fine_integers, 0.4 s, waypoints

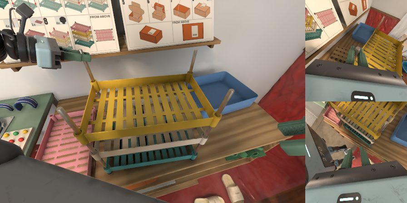R 297 -147 459, 15 55 -82, 96 -27 0, 24. L 485 331 427, 69 -59 -42, -65 -76 0, 10. Base. Head 15 46. Camera 162 21 622, 67 18 -72, 26 -97 0
29736,-14682,45862,-21505,-16248,-6718,2368,48457,33086,42659,22273,-8141,14275,1048,0,0,0,2608,8013

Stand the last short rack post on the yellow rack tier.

29723,-14689,45872,-21506,-16246,-6716,2368,48418,33011,41454,22279,-8143,14269,0,2,-4,1,2600,8012
